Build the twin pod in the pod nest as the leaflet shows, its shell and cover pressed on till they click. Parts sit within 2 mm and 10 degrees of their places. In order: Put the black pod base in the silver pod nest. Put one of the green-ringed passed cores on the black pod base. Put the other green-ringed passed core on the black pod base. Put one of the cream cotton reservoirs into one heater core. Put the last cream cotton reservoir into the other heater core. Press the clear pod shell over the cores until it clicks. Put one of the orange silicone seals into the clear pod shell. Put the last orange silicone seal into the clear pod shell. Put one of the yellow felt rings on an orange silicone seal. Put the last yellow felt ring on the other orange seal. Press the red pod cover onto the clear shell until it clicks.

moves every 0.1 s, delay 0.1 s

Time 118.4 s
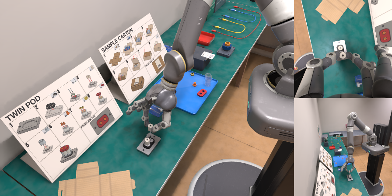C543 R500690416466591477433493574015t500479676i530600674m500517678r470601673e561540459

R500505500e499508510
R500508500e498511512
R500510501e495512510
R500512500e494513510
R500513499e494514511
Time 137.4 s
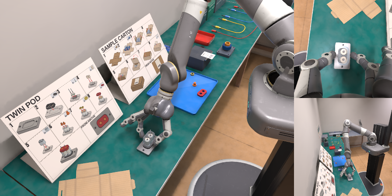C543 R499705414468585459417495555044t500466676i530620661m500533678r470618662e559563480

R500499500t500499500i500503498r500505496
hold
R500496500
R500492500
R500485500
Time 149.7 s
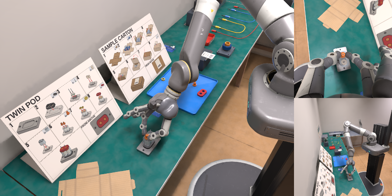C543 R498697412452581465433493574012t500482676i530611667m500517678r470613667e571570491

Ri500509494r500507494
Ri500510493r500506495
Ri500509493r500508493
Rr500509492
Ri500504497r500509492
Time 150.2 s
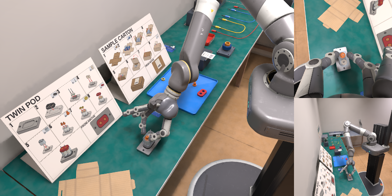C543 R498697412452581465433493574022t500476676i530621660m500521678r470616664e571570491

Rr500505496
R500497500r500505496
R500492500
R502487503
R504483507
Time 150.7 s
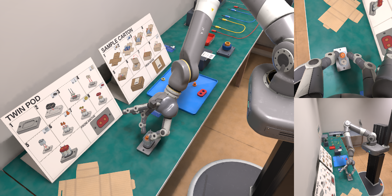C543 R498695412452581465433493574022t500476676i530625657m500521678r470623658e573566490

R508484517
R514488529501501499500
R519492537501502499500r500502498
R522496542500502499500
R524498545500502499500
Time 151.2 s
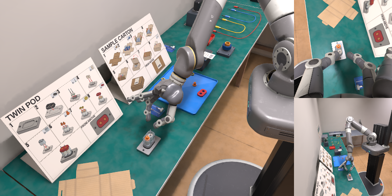C543 R505688426452582468435492576022t500476676i530625657m500521678r470623659e588554488

R525499545500502499500
R526501544500502499500
R526502544501502499500
R526503545501503499500
R527503544500503499500
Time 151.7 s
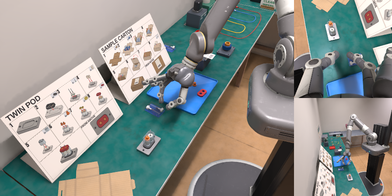C543 R518688449452582470438492578022t500476676i530625657m500521678r470623659e604550488

R527504543500502499500
R527505543501502499500r500503497
R528506542501503499500e517497497
R529506541500503499500e515499497
R529506542500502499500e515502499
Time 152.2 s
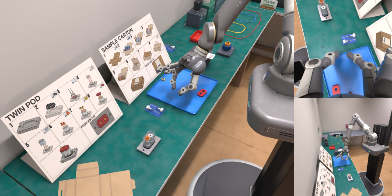C543 R533691473452583473441492581022t500476676i530625657m500521678r470623659e618549487

R529508542501502499500e515504501
R529509540501502499500e514507503
R529510538500502499500e513509504
R527511535501502499500e511510505
R523512530501502499500e510511506
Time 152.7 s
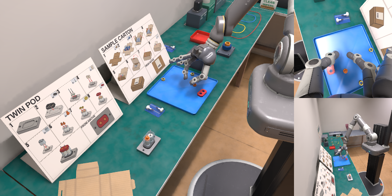C543 R550695496452584475445493583022t500476676i530625657m500521678r470622659e627552488

R518512523500502499500e508511506
R514514517
R509513511501501499500
R504512505
R501508501
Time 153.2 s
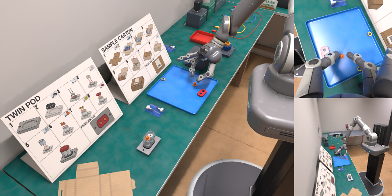C543 R559703508452585477447493584022t500476676i530625657m500521678r470622659e631560492

hold
R500500500
R500500500
hold
R500503500
R500508500
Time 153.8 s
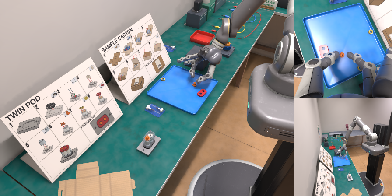C543 R560704508452585477447493584022t500476676i530625657m500521678r470622659e631560492

R500512500500501500500
R500513500
R500512500
R500509500
R500506500
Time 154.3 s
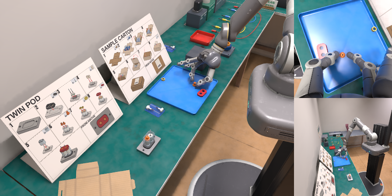C543 R560711508452585477448493585022t500476676i530625657m500521678r470622659e631566496

hold
hold
hold
Rt500504500m500496500r500502498
Rt500505500m500495500
Rm500495500
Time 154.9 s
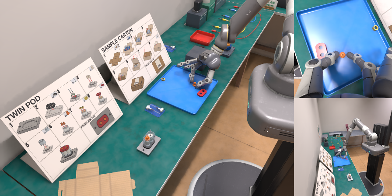C543 R560712508452585477448493585021t500477676i530625657m500521678r470622659e631566496

Rt500505500m500495500r500503497
Rt500505500m500495500
Rt500505500m500495500
Rt500501500m500497499
Rt500503499i500497503m500493497r500501499
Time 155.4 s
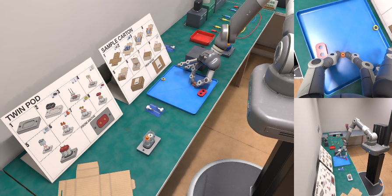C543 R560712508452585478448493585009t500483676i530625657m500515679r470621660e631566496

Rt500503498i500494505r500498502
Rt500504499i500493506r500497503
R500500500m500494498
R500498500t500504499i500495504r500498501
R500497500
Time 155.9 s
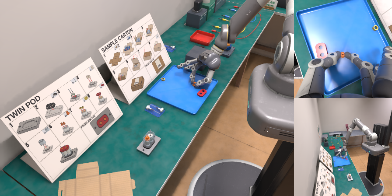C543 R560712508452585478448493585008t500483676i530618663m500514678r470617664e631566496

R500494500
R500491500
R499487499
R497482497
R491478491500499500500
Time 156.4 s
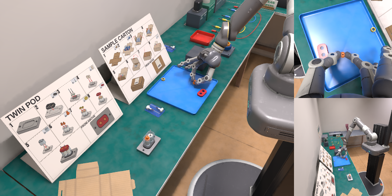C543 R560708508452585478448493585008t500483676i530615665m500514678r470611668e631563494

R485477483
R478478474500498500500
R473479467499498500500
R471482463499498500500
R470484461500497500500
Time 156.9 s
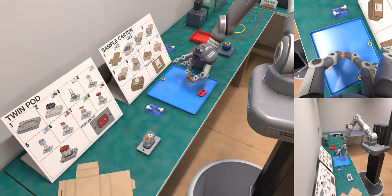C543 R550695497453585477446493584008t500483676i530615665m500514678r470611668e626551488

R469486460500497500500
R470488459499498500500
R470490458499497501500
R471491458500497501500
R472492458500498500500
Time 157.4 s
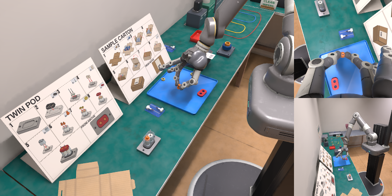C543 R533688474454585474442493581008t500483676i530615665m500514678r470611668e615544484

R472493457500498500500
R473494456500497501500
R474495456500497501500
R474496456500497501500
R475497454
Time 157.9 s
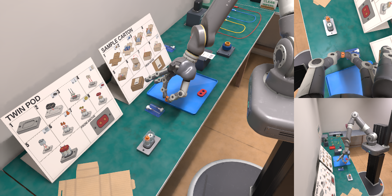C543 R518685450455585472438493578008t500483676i530615665m500514678r470611668e600542481

R476499455500498500500
R478501458500497500500t500505498i500498501r500505496
R480502462m500493498r500504497
R484503467499499501500t500504498i500497502m500494498
R488505473499499501500i500496503
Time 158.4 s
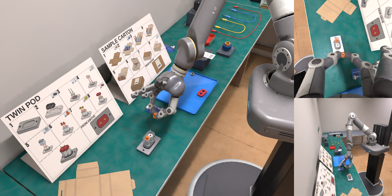C543 R504685424457585470435493575008t500483676i530613666m500514679r470611668e579546478

R491508480500499500500t500503499r500505496
R494510488500499500500i500498501
R498509495i500501499
R501505500
hold
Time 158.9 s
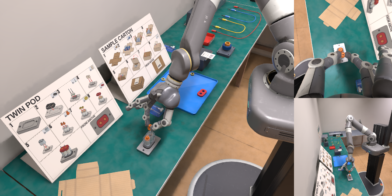C543 R500689417457585469433493574008t500483676i530609669m500514679r470611668e572551479

R500500499
hold
R500500500
R500501500501500500500
R500503500
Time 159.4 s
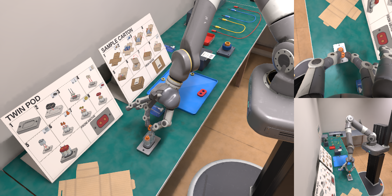C543 R501689417457585469433493574008t500483676i530611668m500514679r470611668e572552480

R500504500
R500504501
R500504500
R500505500
R500507500
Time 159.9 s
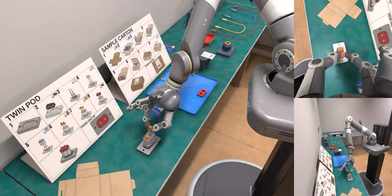C543 R501692416457585470433493574008t500483676i530611668m500514679r470611668e571554481

R500507500
R500507500
R500507500
R499506501
R499504501
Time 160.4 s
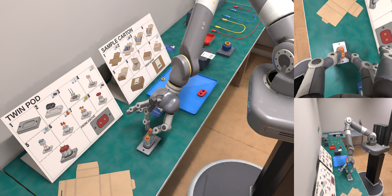C543 R501696417457585470433493574008t500483676i530611668m500514679r470611668e569559484

R500502499
hold
R501500498
R502500499
R501501501
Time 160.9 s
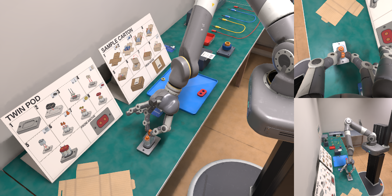C543 R501697416457585470433493574008t500483676i530611668m500514679r470611668e569560484

R500501502
hold
R499500501
hold
R499501500
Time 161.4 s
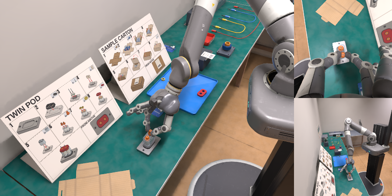C543 R501697417457585470433493574008t500483676i530611668m500514679r470611668e569560484

R500501499
hold
hold
hold
Rt500502500m500497499r500503498
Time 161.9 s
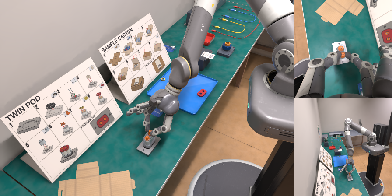C543 R501697417457585470434493574008t500483676i530611668m500514679r470611668e569560484

Rt500499500m500499500r500501500
Rt500499500m500502500
Rt500497500m500503500
Rt500496500m500504500r500498501
Rt500494500i500504497m500506500r500502498
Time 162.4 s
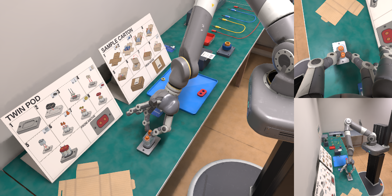C543 R501697417457585470433493574013t500481676i530611668m500517679r470612667e569560484

Rt500496499i500509494m500504499r500509494
Ri500510492r500511491
Rt500499500i500508493r500510492
Ri500505496r500506495
Ri500508493r500504497
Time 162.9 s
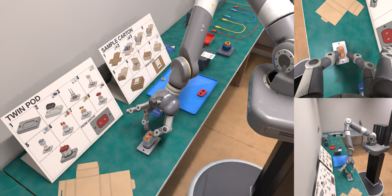C543 R501697417457585470434493574021t500477676i530618663m500521678r470622659e569560484

hold
R500497500i500504496
R500492500
R500485500501500498500
R500478499503500496500
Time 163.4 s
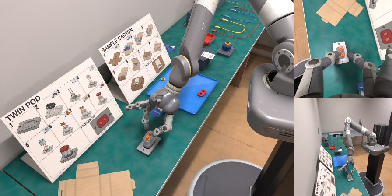C543 R501694417458585470434493574022t500476676i530625657m500521678r470625657e569555481

R500480498504500495500
R500489499504500495500
R499494501503500496500
R499496500503500496500
R501497499504500495500
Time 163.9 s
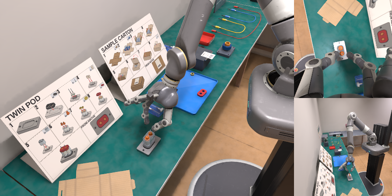C543 R501688417464590475433494574022t500476676i530625656m500521678r470625657e566540464

R500496499504500495500
R499495500504500496500
R500496500504500495500
R500496500504501495500
R498495499504501496500e493489453
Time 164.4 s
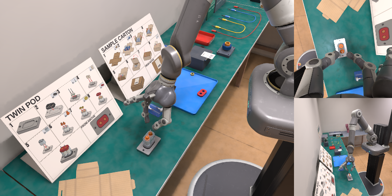C543 R501685416473595482433495574022t500476676i530625656m500521678r470625657e560530437

R499496499504500496500
R499497499504500495500
R499498499504500495500
R500498499504500495500
R500498500504500495500
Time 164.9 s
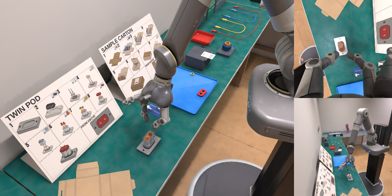C543 R500683416481597489433495574022t500476676i530625656m500521678r470625657e557527416

R500499500505500495500e497502474
R499499499506501493500
R499499499507501491500e493507465
R499501499508500491500
R499503500506500493500
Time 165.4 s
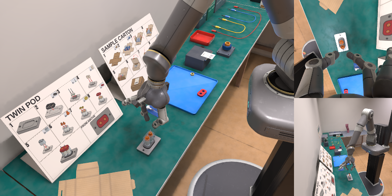C543 R500683416492600498433496574022t500476676i530625656m500521678r470625657e555529404

R499503500504500496500
R500502501
hold
hold
hold
R500497503t500502500i500500501m500498500
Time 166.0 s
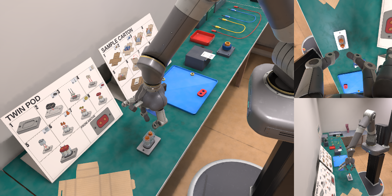C543 R500684416497600503433496574022t500476676i530625656m500521678r470625657e552532396

R501493507t500504498i500495504m500494498r500498502
R503492515500499501500t500501500i500499501m500499500r500500499
R505493522500498502500t500504499i500498502m500496499r500498501
R508495531500498503500t500502501i500505496m500500501r500501499
R511496538500497504500t500501500i500503497m500498500r500503497
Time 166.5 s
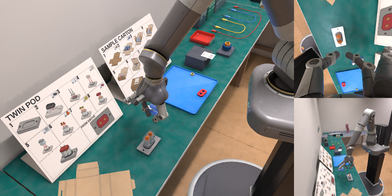C543 R501681422496600503432495573016t500479675i530620661m500518677r470621660e555529400

R516498543500497505500i500503497m500501501r500505495
R518499545500497505500i500503497r500505496
R518500540501496505500i500505496r500503497
R517501535501497505500
R517502531500497504500i500503497r500505496
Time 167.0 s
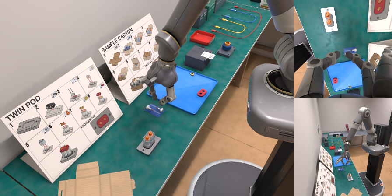C543 R509680445487599503428488568015t500480675i530622659m500518678r470621660e561525418

R517503527500497503500r500503497
R517504524501498503500
R515503523501498504500r500505496
R516503522500498503500r500503497
R517503521500498503500
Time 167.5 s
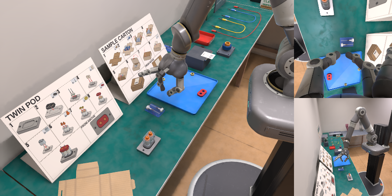C543 R518681460480598503426482564015t500480675i530625657m500518678r470620662e568524436

R516504519500498503500r500505496
R517504519501498503500r500503497
R517505518501498503500
R518505517500498503500r500505496
R519505517500498503500r500503497
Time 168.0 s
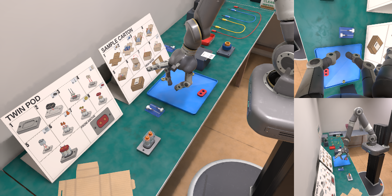C543 R527684471474597503424477561015t500480675i530625656m500518678r470619662e580526452

R519505517500498503500
R520507516500498504500r500505496
R522508517501498504500r500505496
R524508517501498504500
R526510516501497504500r500504497
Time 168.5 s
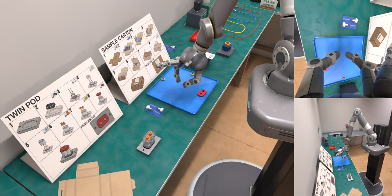C543 R539687480468595503423472557015t500480675i530625656m500518678r470621660e597530467

R530513517501497504500
R532515518501497504500
R531518515501498504500
R527519511501498504500
R520519507
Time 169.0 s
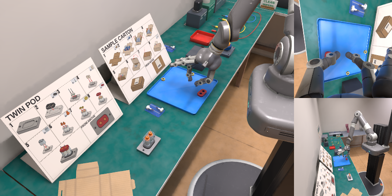C543 R555695489461592503422465552015t500480675i530625656m500518678r470624658e622541480

R513519504500500501500
R506516501
R503511500501500500500
R501505499
hold
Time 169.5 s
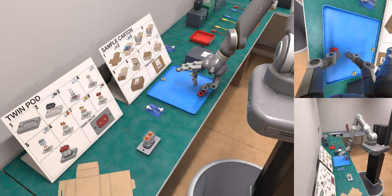C543 R561704492458591503423463551015t500480675i530625656m500518678r470624658e632552486

hold
R500500500
R500501500
R500506501
R499511501499499500500
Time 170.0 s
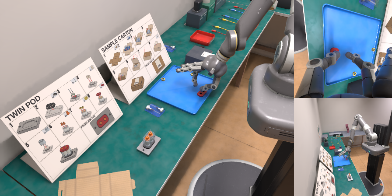C543 R561705491458591503423463551015t500480675i530625656m500518678r470624658e632553487

R499512501
R500511500
R499506500
R497502501t500499501
R495502502
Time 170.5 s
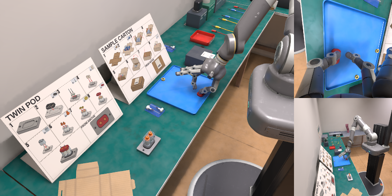C543 R561709492458591502422463551013t500482675i530625656m500518678r470624658e631557490

R494501502t500498502
R493501502t500497502
R492501503t500497502
R491502503t500496502
R491502503t500496502
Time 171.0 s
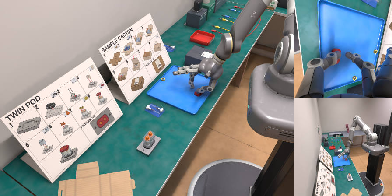C543 R557709493458591502422463551013t500482675i530625656m500518678r470624658e628557491

R492502502
R493502502t500495502
R494502503
R494502503
R496500502t500495502
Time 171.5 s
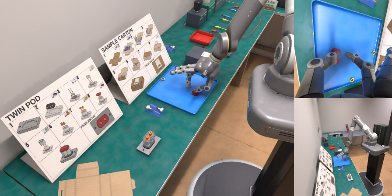C543 R554709494459591502422464551014t500481675i530625656m500518678r470624658e624556492

R498498501
R499494500t500496502
R499491499
R500488500t500501500
R500488500t500503499
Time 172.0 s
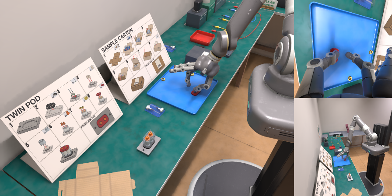C543 R553706494458591502422463551018t500477678i530625656m500518678r470624658e624554490

R500492500t500503498
hold
hold
R500500500
R500499500
R499495501500502500500
